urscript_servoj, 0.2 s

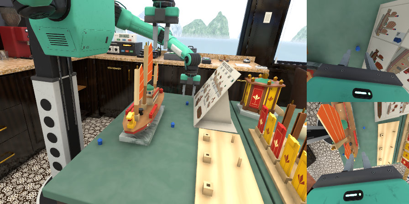R joints 110 35 -99 122 105 -84 -6, 446 -94 1161, 0 0 -100, 100 3 0, 26. L joints 66 50 -90 100 -109 74 -35, 553 277 865, 0 0 -100, 100 4 0, 45. Torso joints 733. Base. Camera 586 -742 1200, -22 91 -36, 97 25 4
servoj([1.9167, 0.6059, -1.7244, 2.1310, 1.8307, -1.4574, -0.1071]) # right
rq_move(196) # right
servoj([1.1484, 0.8778, -1.5767, 1.7431, -1.9073, 1.2956, -0.6124]) # left
rq_move(152) # left
set_torso([0.733])
set_base([0.000, 0.000, 0.0000])

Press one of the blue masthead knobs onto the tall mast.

servoj([1.8456, 0.6399, -1.7896, 2.0612, 1.7353, -1.4188, -0.2116]) # right
servoj([1.1340, 0.8698, -1.5838, 1.7274, -1.9218, 1.2763, -0.6135]) # left
set_torso([0.732])
set_base([0.000, 0.000, 0.0005])
